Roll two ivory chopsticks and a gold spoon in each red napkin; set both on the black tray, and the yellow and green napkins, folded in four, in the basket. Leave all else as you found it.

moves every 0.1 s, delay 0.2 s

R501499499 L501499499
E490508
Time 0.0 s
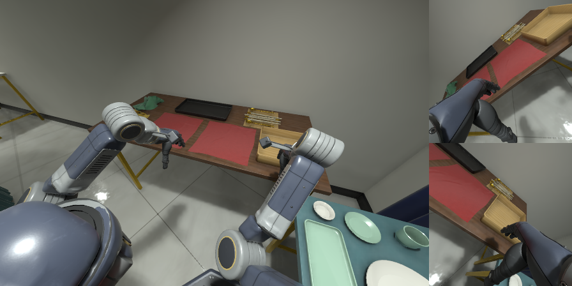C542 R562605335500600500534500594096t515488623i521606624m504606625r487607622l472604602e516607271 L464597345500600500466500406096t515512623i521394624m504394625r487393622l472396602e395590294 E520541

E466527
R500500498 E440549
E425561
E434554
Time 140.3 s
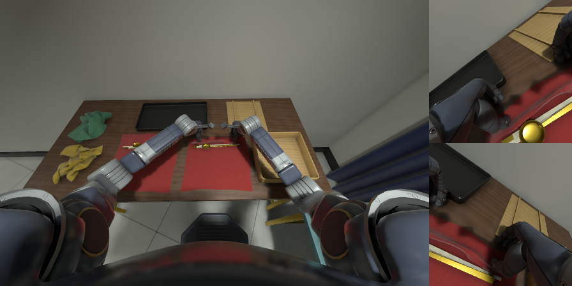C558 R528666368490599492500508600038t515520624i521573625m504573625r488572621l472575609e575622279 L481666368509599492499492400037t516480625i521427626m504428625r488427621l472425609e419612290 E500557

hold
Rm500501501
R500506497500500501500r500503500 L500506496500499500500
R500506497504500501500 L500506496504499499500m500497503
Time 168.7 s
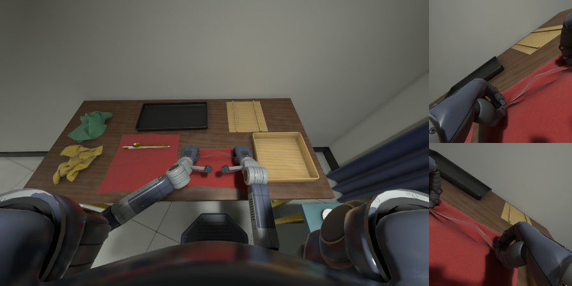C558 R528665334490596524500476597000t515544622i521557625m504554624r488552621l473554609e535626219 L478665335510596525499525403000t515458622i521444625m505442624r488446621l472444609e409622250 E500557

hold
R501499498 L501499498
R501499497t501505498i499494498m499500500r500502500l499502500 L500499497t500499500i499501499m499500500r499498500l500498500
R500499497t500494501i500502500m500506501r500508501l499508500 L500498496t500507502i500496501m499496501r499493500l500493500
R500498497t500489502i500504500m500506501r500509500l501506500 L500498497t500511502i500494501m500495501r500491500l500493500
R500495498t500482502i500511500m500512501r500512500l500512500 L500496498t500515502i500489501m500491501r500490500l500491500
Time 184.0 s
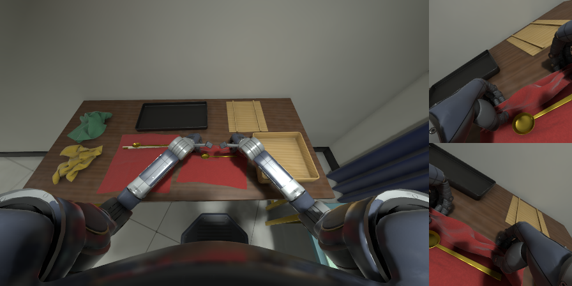C558 R524665348484599504501496600021t515529624i521564626m504565626r487565621l473566609e582627259 L481666348516599503500503400022t515471624i522434625m504434625r487435622l473433609e420626262 E500557

Lt500495500i500502500m500501500r500505500l500505500
R500500499499500500500 Lt500491499i499504499
Lt501489497i499505498m500503499
Lt500494498i500504499r500502500l500502500
R500499499t500495500i500505500m500505500r500505500l500505500 L500499499i500501500m500501500r500501500
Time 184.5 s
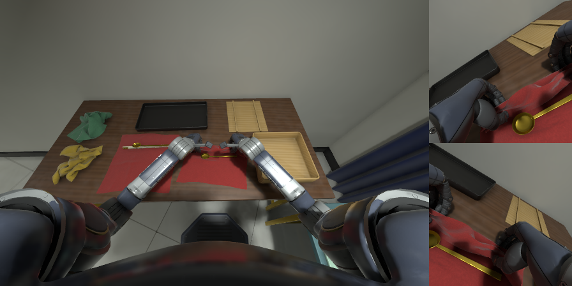C558 R524666348484599503501497600022t515528624i521565625m504565625r487565621l473568609e582627260 L481666348516599503500503400017t515468624i521436625m504435625r487438622l473436609e420626262 E500557

Lt499505501i500497501m500498501r500497500l500497500
Lt499511502i500493501m500495501r500492500l500492500
R500499499 L499499499t499513502i500492501m500494501r500491500l500491500
Lm500496500l500493500
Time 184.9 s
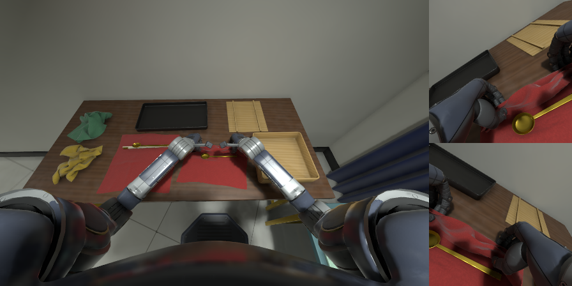C558 R524666348484599503501497600029t515525624i521569625m504569625r487569621l473572609e582626260 L481666348516599503500503400011t516464622i521438625m504436625r487439622l473437609e420626262 E500557

L500499499l500497500
hold
hold
R500498499t500498500i500502500m500502500r500502500l500501500 L500498499t501502500i500498500m500498500r500498500l500498500
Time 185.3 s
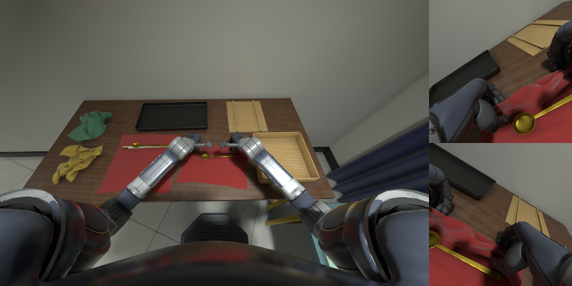C558 R524665348484599503501497600031t515524624i521570625m504570625r487570621l473573609e582626260 L481665348516599503500503400031t514476624i521431625m504430625r487430622l473428609e420626262 E500557

R500494498 L500495498
R500490498t500498500i500502500m500502500r500502500l499502500e504497504 L500490498t500502500i500497500m500497500r500497500l500497500
R500487498e505496505 L499487498
R500486498t500499500i500501500m500501500r500501500l500502500e504497505 L500486498t500502500
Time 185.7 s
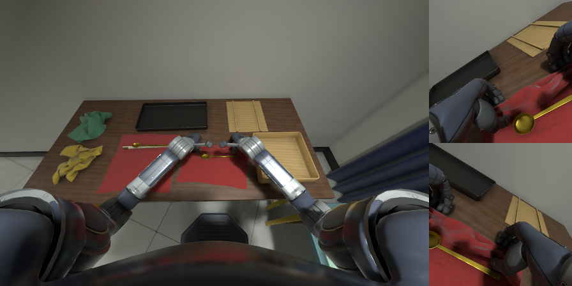C558 R524664348484599503501497600035t515522624i521571625m504572625r487572621l473574609e583626260 L481664348516599503500503400034t515478624i521429626m504429625r487428622l472426609e420626262 E500557

R500488498t500499500l500501500e503498504 L500488498t500501500
R500492498 L500491499
R500495499
hold
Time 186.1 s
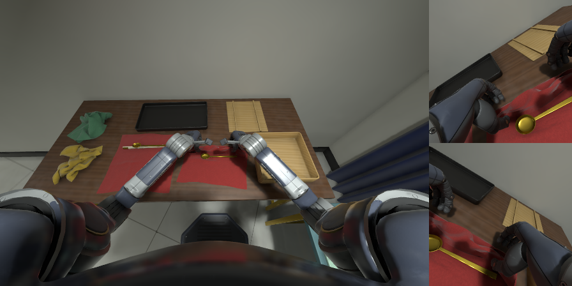C558 R524659348484599503501497600037t515521624i521573625m504573625r487573621l473575609e584625262 L481659348516599503500503400037t515479624i521427626m504427625r487426622l472425609e420626263 E500557

hold
R502497496t500499500i500501500m500501500r500501500l500501500 L499496496t500501500i500499500m500499500r500499500l500499500
R503493493t500497500i500503500m500503500r500503500l500503500 L498493492t500503500i500497500m500497500r500497500l500497500e496499498
R505489488 L496489488
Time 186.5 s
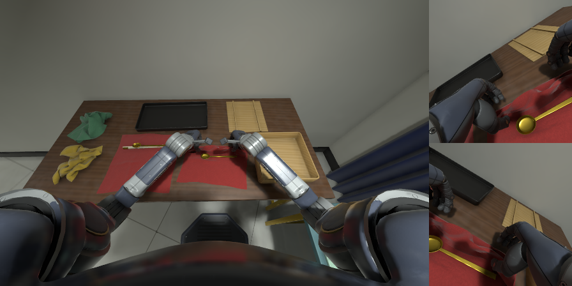C558 R524658347484599503501497600037t515521624i521573625m504573625r487573621l473576609e584625262 L481658348516599503500503400037t515479624i521427626m504427625r487426622l472424609e419625264 E500557

R506487484t500496500i500503500m500503500r501503500l500503500 L495487485t500504500i500496500m500497500r500496500l500496500
R507489483i500503500m500503500r501503500l500502500 L496488483i500498500m500498500
R506492483t500497500i500503500m500503500r500503500l500503500 L496492482t500503500i500497500m500497500r500497500l500497500
R505496482 L496496482
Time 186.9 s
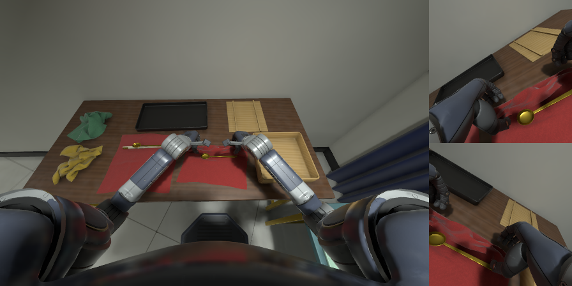C558 R527653342484599503501497600044t515517624i521576625m504576625r488577621l473579609e585626258 L480653343516599503500503400045t515483624i521423626m504423625r487422622l472420609e418625261 E500557

R504499481500500499500t501497500i500503500m500503500r500503500l500503500 L497499482500500501500t500503500i500497500m500497500r500498500l500498500
R503500480 L498500480
R503500478499500498500t500497500i500503500m500503500r500503500l500503500 L498500478499500502500t500503500i500497500m500497500r500497500l500497500
R503501476499500497500 L498501476499500503500i500498500
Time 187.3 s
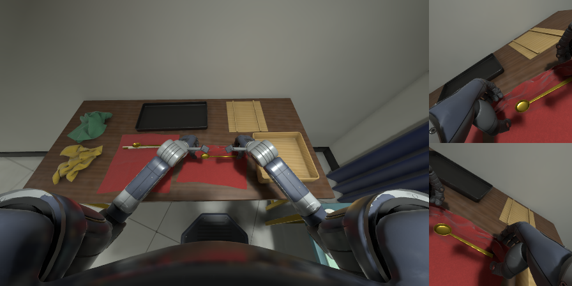C558 R529652335485599503501497600051t515514624i521580625m504580626r488580621l473583609e586626251 L478652335515599503500504400051t515486624i521420626m504420625r487420622l472418609e418627254 E500557

R503501475499500497500t500497500i500503500m500502500r500503500l500502500 L498501476499500503500t500503500i500498500m500497500r500497500l500498500
R503501476499500498500r500502500 L498501476499500503500l500499500
R503501477499500498500t500497500i500502500m500502500r500502500l500502500 L498501476498500503500t500503500i500498500m500498500r500498500l500498500
R502501478499500497500 L498501477
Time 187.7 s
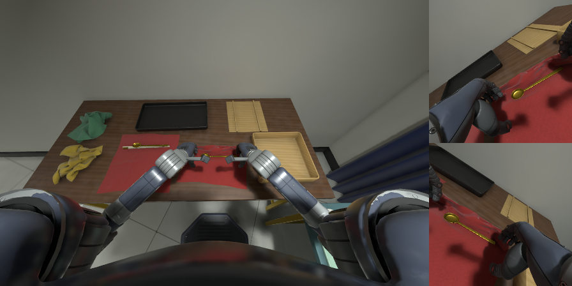C558 R530652325488599503501498600057t515511624i521583625m504583625r488583621l473586609e591624246 L477652325512599502500503400057t514489624i521418626m504417625r487417622l472415609e414625249 E500557

R501501479499500497500t500498500i500502500m500502500r500502500 L499501479499500502500i500498500m500499500r500498500l500498500
R501501482499500498500 L499500483499500503500
R501500485499500498500l500501500e511492504 L499500485m500499500
R501500489499499498500m500501500e511492508 L500500489i500499500
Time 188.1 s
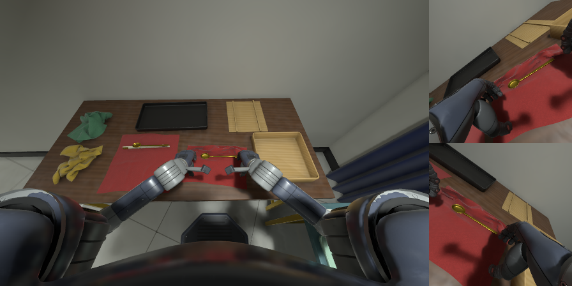C558 R531653316492600501501499600061t515509624i521585625m504585625r487585621l473587609e597620243 L477653316508600501500501400061t514491624i521416626m504415625r487415622l472412609e408622248 E500557

R500500493e508494507 L500501493500500501500
Re504497504
R500500498
hold
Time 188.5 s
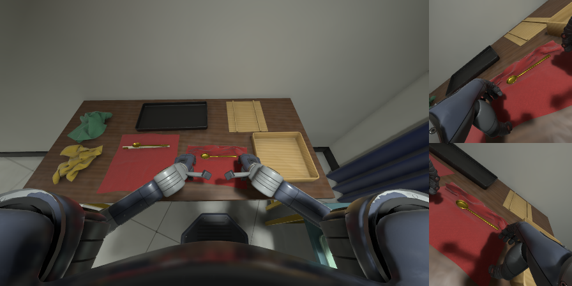C558 R531653312494600500500500600062t515508624i521585625m504585625r487586621l473588609e601617245 L476653312506600501500501400062t514491624i521415626m504415625r487414622l472412609e406620247 E500557

hold
R500500502t500501500r500499500l500499500 L500500502i500501500m500501500r500501500
R500500506501500500500t500503500i500497500m500497500r500497500l500497500 L500500506501500500500t501497500i500503500m500503500r500503500l501503500
R501500511503500500500t500505500i500498500m500499500l500497500 L500500511502500500500t501495500i500502500m500501500
R501501516504500500500t500503500i500497500m500497500r500497500 L499501515504500500500t500497500i500502500m500503500r500503500
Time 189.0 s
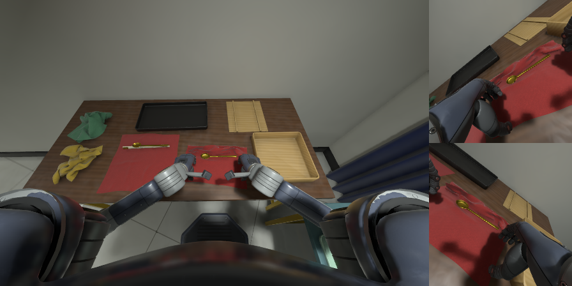C558 R532653312494600500500500600062t515509624i521585625m504586625r487586621l473588609e602616245 L476653313506600501500501400061t514491624i521415626m504415625r487414622l472412609e406621248 E500557

R501502520505500500500i500499500m500499500r500496500l500496500 L500502520505500500500t500498500m500501500r500504500l500504500
R501502523505500500500t500505500i500497500m500497500r500495500l500494500 L500502523505500500500t500494500i500504500m500502500r500505500l500506500
R501501525505500500500t500504500i500495500m500495500r500495500l500496500 L500502524505500500500t500496500i500505500m500505500r500505500l500504500
R501501525506500500500t500504500i500495500m500495500r500495500l500497500 L499502525506500500500t500496500i500505500r500505500l500503500
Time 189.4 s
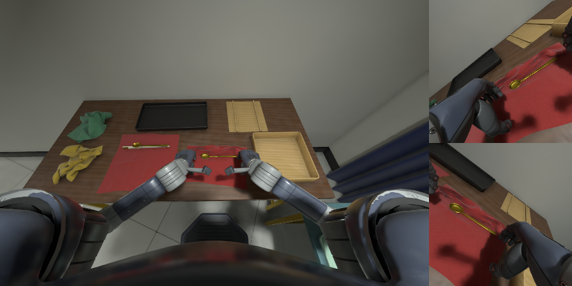C558 R532654319494600505500495600056t515512624i521583625m504583625r488582621l473584610e600618247 L476654320506600505500505400055t515488624i521417626m504418625r487418622l473416610e408622248 E500557

R501502525506501500500t500504500i500495500m500495500r500495500l500496500 L499501525506500500500t500497500i500505500m500505500r500505500l500503500
R501502524506500500500i500495500m500495500r500495500 L499501524506500500500t500496500i500505500m500505500r500505500l500503500
R501502521505500500500t500504500i500495500m500495500r500495500l499497500 L500501521505500500500i500506500m500505500r500505500l500503500e511505501
R501501517504500500500t500504500i500495500m500495500r500496500l499496500 L500501518504500500500t500496500i500506500m500505500r500504500l500504500e510505500
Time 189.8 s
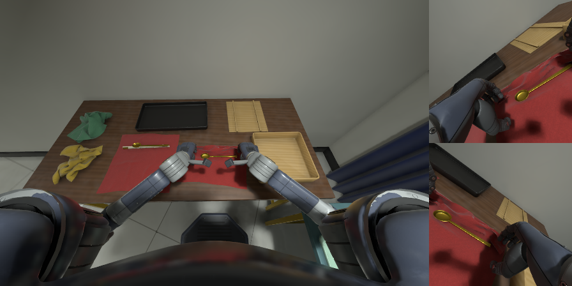C558 R532655331494599513501487599045t515517624i521577626m504577626r488575621l473578609e597620249 L476655331506599513500513401044t515482624i521423626m504423625r487425622l473422610e412624250 E500557

R501500512503500500500t500504500i500495500m500495500l500496500 L500501513504500500500t500496500m500505500
R501500508503500500500t499500500i500499500m500499500 L500501507t500496500l500504500
R500500503t500505499i500497499m500498499 L499500503i500503500m500501500
Rt500502500i500499500m500499500 Li500501500
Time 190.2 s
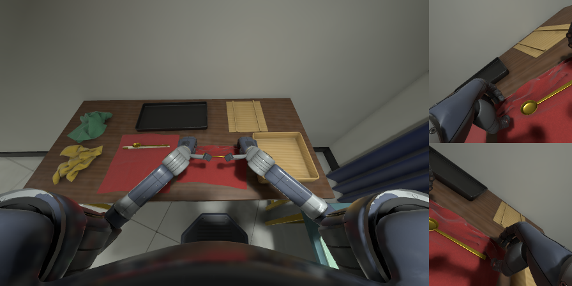C558 R533656339494598519500481598034t515522624i521570626m504571626r488570621l472573609e594621251 L476656340506598519499519402033t515478624i521430626m504430625r487430622l473426610e416626251 E500557

Rt500503500i500498500 L500499499
Rt500506499i500496500m500498500 Li500499500
Rt500500501i500501500m500499500
Rt500498500i500502500
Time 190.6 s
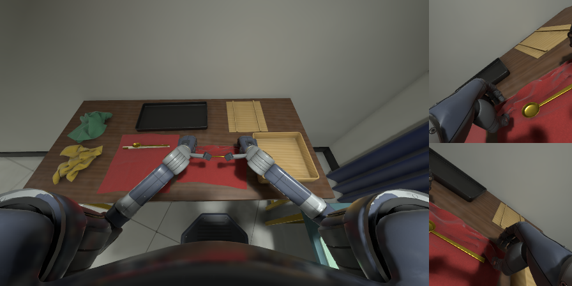C558 R533656340494598520500480598029t515525624i521568625m504569625r488569621l473572609e594622251 L476656341506598520500520402029t515476624i521432626m504431625r487431622l473429610e416626251 E500557

Rm500501500
R499499499
hold
hold
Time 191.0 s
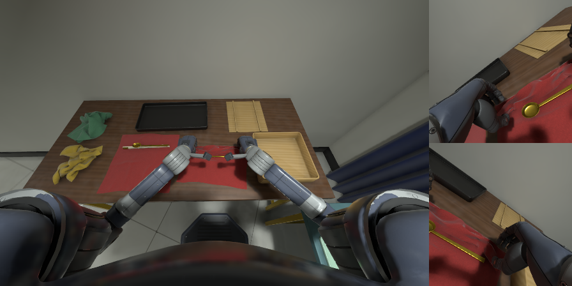C558 R533656340494598520500480598029t515525624i521569625m504568625r488569621l473572609e594622251 L476656341506598520500520402029t515475624i521432626m504431625r487431622l473429610e416626251 E500557

hold
R501501499502500500500t500502500i500499500m500499500l500499500 L500501499503500500500m500501500
R501503499505500500500t501507499i500497499m500498499r500499500l500498500 L500503500505500500500i500501500m501500500r500501500l500501500
R502505498507501500500t500501500i500499500m500499500 L500505501507500500500t500495499i500504499m500501500
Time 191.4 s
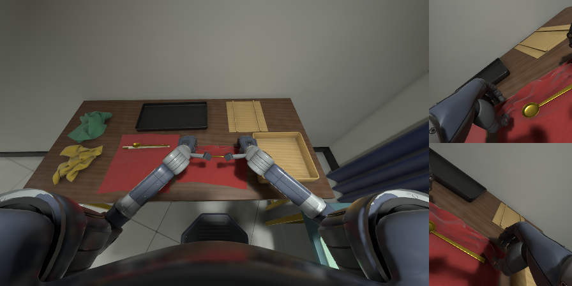C558 R533656340494598520500480598030t515525624i521569625m504569625r488569621l473572609e594622251 L476656341506598520500520402029t515475624i521432626m504431625r487431622l473429610e416626251 E500557

R502507497508501500500t500504500i500498500m500498500r500499500 L501507501508500500500t500498500i500501500m500502500r500501500
R501508497508500500500t500499500i500501500m500501500 L501508502508500500500t500497500i500502500m500501500
R500508498506499500500t500498500m500500501 L501508502506500500500t500501500i500499500m500501500
R500508499i500501500m500500501 L500508501
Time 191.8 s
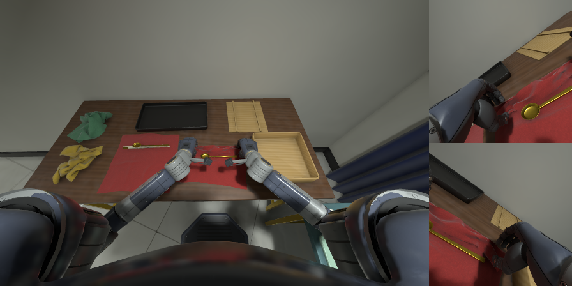C558 R533658340494595531501469595023t515529624i521567625m504567625r488568621l473570609e595621247 L476658342506595530500530405025t515473624i521434625m504432625r487432622l473430610e414625249 E500557

R500508500t500498501m500499500 L500508501501500499500
R500508501 L500508501
R500508501 L500508501
R500506500 L500507500
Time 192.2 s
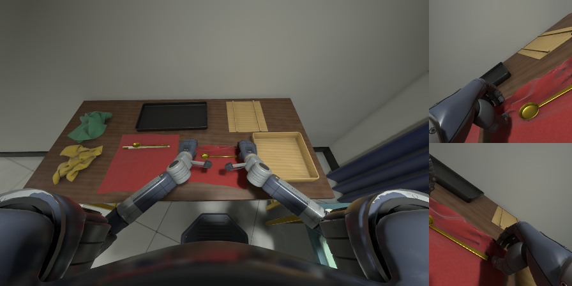C558 R533662341494594534500466594027t515526624i521568625m504567626r488568621l473570609e595621245 L476662343506594534500534406026t515473624i521433625m504433625r487432622l473430610e414625248 E500557

R500504500 L500504500
R500502500
hold
hold
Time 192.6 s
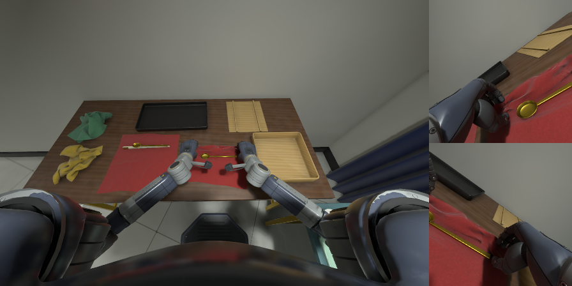C558 R534665341494594534500466594027t515526625i521568625m504567625r488568621l473570609e595622245 L476664344506594535500535406026t515474624i521433625m504433625r487432622l473430610e414626248 E500557

hold
Rt500502500i500501501m500499500l500499500 L500501499t500501500r500501500l500501500
Rt500503499i500501500r500494500l500494500 Lt500499500r500506500l500506500
R500500499t500508498i500497499m500498499 Lt500494499i500503499m500501500
Rt501511497i500495499m500497499 Lt500491498i500505499m500502499
hold
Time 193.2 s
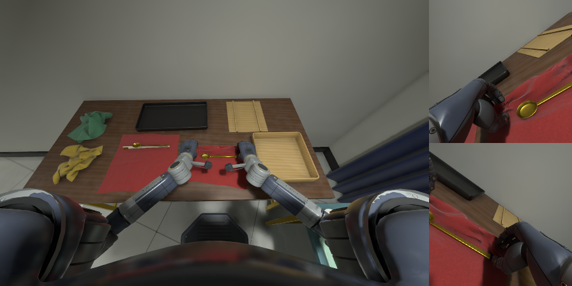C558 R533665341494594534500466594024t515529624i521568625m504566625r488565622l473567610e594622245 L476664344506594535500535406025t515473624i521433625m504433625r487435622l472433610e415626248 E500557

L500501498t500495499m500502500r500501500l500501500
Rt500501500r500499500l500499500 Li500501500l500501500
R500499498t499498501l500498500 Li500501500m500502500r500501500l500502500
Rt499496501i500501500r500498500 Lt500507502i500497501m500498501r500497500l500497500
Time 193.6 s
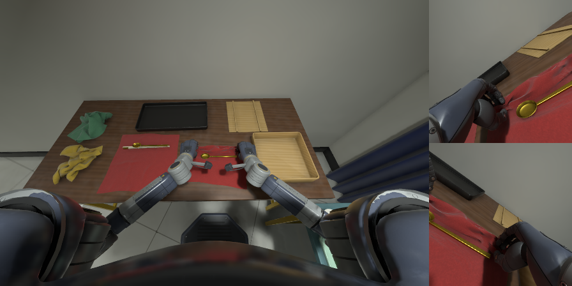C558 R533665341494594534500466594011t516538622i521564624m504563624r488562621l473564610e594622245 L476664343506594535500535406013t515465622i521438624m504435624r487438622l472436610e415626247 E500557

Rt500501500i500499500m500499500 Lt500505502i500497501m500498501r500501500l500501500
R500500499t500502500 L499501499t500499500i500501500m500499501
R500500498 L499502498t500492498i500504499m500502500
Rm500499500l500499500
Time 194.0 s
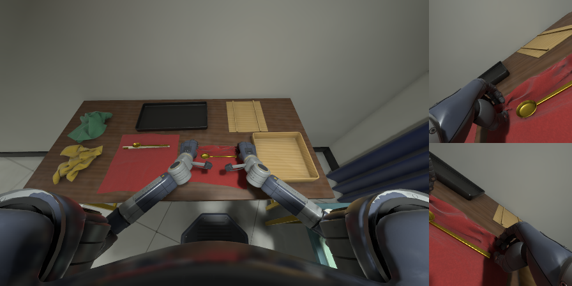C558 R534665341494594534500466594012t516537622i521563624m504563624r488560621l473563609e595622245 L476664343506594535500535406019t515469624i521436625m504434624r487438622l472436610e414626247 E500557

Rt500499500r500499500 Lt500506502i500498501m500502501r500496500l500496500
R499500499t499497501m500500501 Lm500500502
Ri500501501 Li500497501
Rt500499500 Lt499500500i501500500r500502500l500502500
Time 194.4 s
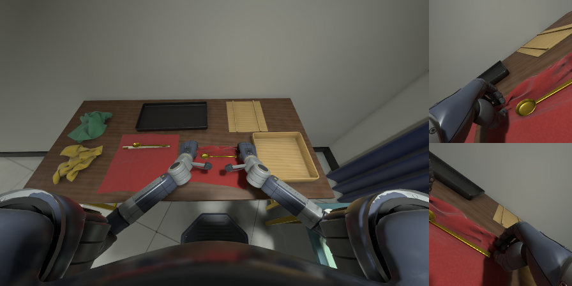C558 R534665341494594534500466594010t516537622i521563624m504562624r488560621l473562609e595621244 L476665343506594534500534406014t515466624i521438625m504436625r487437622l472435610e414625247 E500557

Rt500503500i500498500m500498500r500499500l499499500 L500499498t500499500i500501500m500501500r500501500l500501500
R500500498t500502500
Rt500500501i500499500r500499500l500498500
Rr500498500l500498500 L500500499
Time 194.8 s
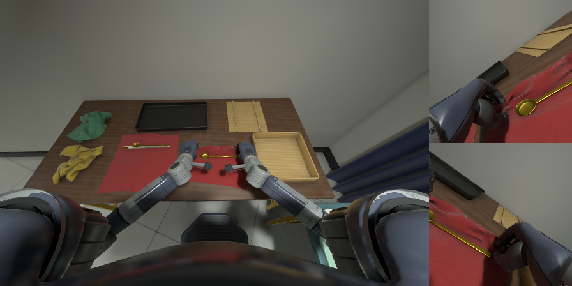C558 R533665340494594534500466594010t515537623i521562625m504561625r488559621l472561609e595621244 L476665343506594534500534406017t515469624i521437625m504437626r487437622l472435610e414625247 E500557

Lt500499500i500501500m500502500r500501500l500502500
Rt500499500r500499500 L500500498t500496499i500502499m500502499r500506500l500506500
R500500498t500498500i500499500r500502500l500502500 Lt501492498i500504499m500503499r500507500
Rt500497500m500501500r500504500l500504500 Lt501490497i500505499l500504500
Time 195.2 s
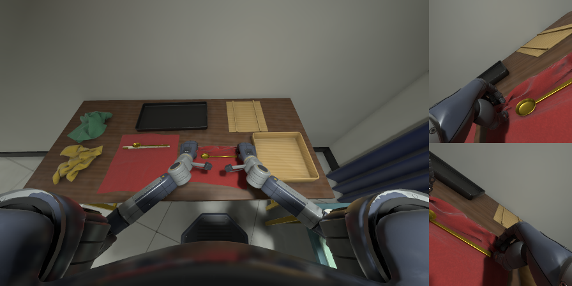C558 R533665340494594534500466594010t515536624i521562625m504560625r488557621l472559609e595621244 L476665343506594534500534406015t515468624i521438625m504438626r487437622l472436610e414625247 E500557

Rt500497500r500504500l500504500 Lt500503501i500499501m500500501r500497500l500497500
Lt499506502m500499501
L500500498
hold
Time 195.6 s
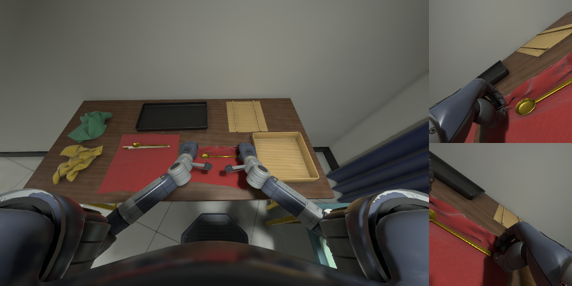C558 R533665340494594534500466594013t515533624i521561625m504561625r488561621l472563609e595621244 L476665343506594534500534406009t516464623i521440625m504439625r487441622l472439610e414625247 E500557

hold
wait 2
R500500497t500504500i500496500m500495500r500495500l500494500 L500500498t500494500i500506500m500506500r500506500l500506500
R500500496 L500500497
R500500497i500495500m500495500r500495500l500494500 L500500497t500494500i500506500m500506500r500506500l501507499
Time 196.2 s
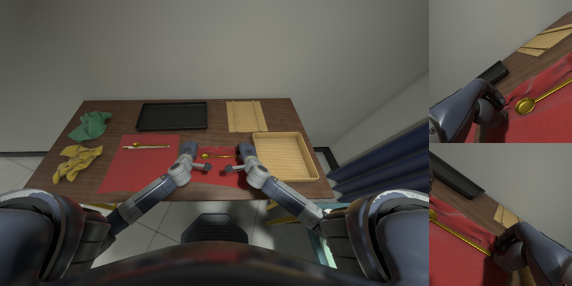C558 R533665340494594534500466594014t515533624i521561625m504561625r488561621l472563610e595621244 L476665342506594534500534406013t515467625i521439626m504439626r487439622l472437610e414625247 E500557

Rt500503500i500495500m500495500r500495500l500494500 Lt500495500i500506500m500506500r500506500l501507499
Rt500503500i500495500m500495500r500495500l500494500 Lt500495500i500506500m500506500r500506500
Rt500503501i500495500m500495500r500495500l500494500 Lt500494499i500507498m500506499r500506499l500505500
Rt500503501i500495500m500495500r500495500l500495499 Lt500493499i500507498m500505499r501505499l500504500
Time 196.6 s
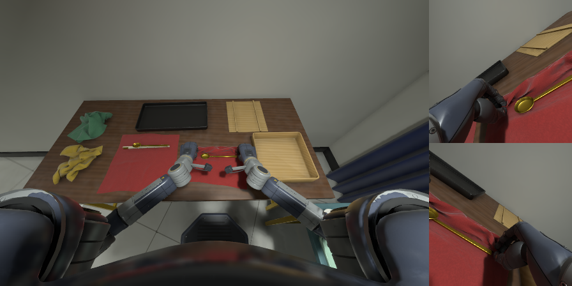C558 R533665339494594534500466594004t515537624i521556625m504555625r488555622l472556610e595621244 L476665342506594534500534406000t515460625i521446626m504447626r487446622l472445609e413625247 E500557

Rt500504500i500494499m500495500r500495500 Lt500493498m500503499
Rt500507500 Lt501488496i499507498m501504498r500501500
Rt500508499 Lt502485495i499509497m501505497
R500498500 L500498500
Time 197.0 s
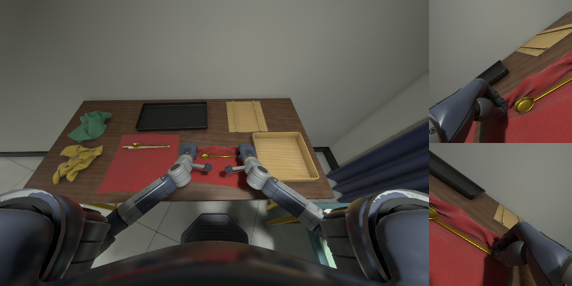C558 R533665339494594534500466594000t515539626i522550626m504549626r488548622l472549609e595621244 L476665342506594534500534406000t514461626i522449626m504450627r488453621l472451609e413625247 E500557

R500496501499500500500t501511496i499495498m500496498 L500496501498500500500
R500494504497500500500t501514495i499493497m500495497 L500494504497500500500
R500492506496500500500t502516495 L500492506496500500500
R500490507495501500500e494504508 L500489507495500501500
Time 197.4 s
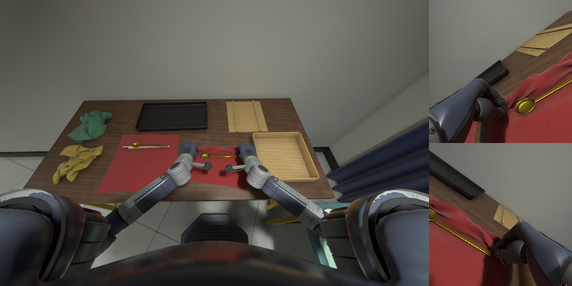C558 R534664340494594533500467594000t514541626i521548625m504549626r488547622l472548609e595621244 L476665342506594532500533405000t515461626i522451625m504451626r487453621l473451609e414625247 E500557

R500488507495500500500m501495498e492505509 L499488507495500500500
R500488507495500500500e494504511 L500489507495500500500e513506506
R500490506495500500500 L500490506495500500500e514506507
R499492505496500500500 L500492504496500500500e509503507
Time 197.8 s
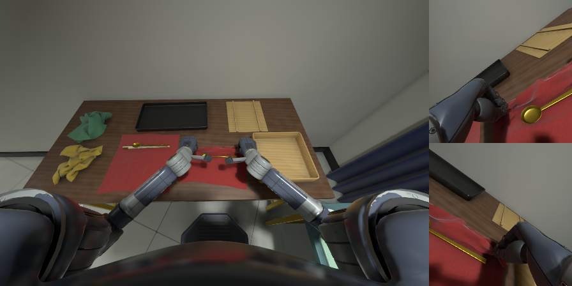C558 R534660343494597525501475597000t514541626i522547624m503549626r488547622l472548609e593622248 L476660345506597525500526403000t514461626i522451625m504451626r487453621l473451609e417627250 E500557

R500494503 L500494503498500500500e505501506
R500497501499500500500 L500497501499500500500
hold
hold
